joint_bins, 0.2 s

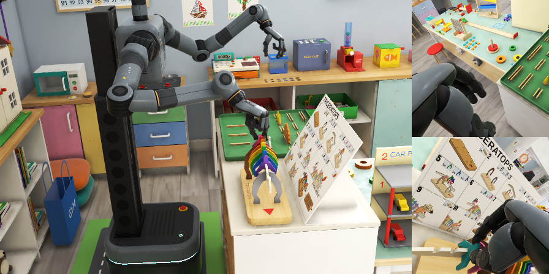R joints -20 67 9 122 29 -64 48, 490 -503 168, 7 -18 -98, 92 -36 13, 1, tips 16 33 123, 24 55 124, 6 45 64, -13 42 57. L joints 39 37 0 91 60 -97 7, 633 275 255, -21 -24 -95, -92 36 12, 42, tips 17 -17 124, 26 -76 125, 6 -76 124, -13 -40 66. Torso joints 635. Base. Camera 344 -1961 814, -2 92 -40, 100 0 -6

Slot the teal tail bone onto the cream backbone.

128 128 128 128 128 128 128 0 127 123 130 129 133 130 128 128 128 128 128 128 128 128 128 128 128 128 128 112 128 128 128 128 128 128 128 128 128 128 128 128 128 128 128 128
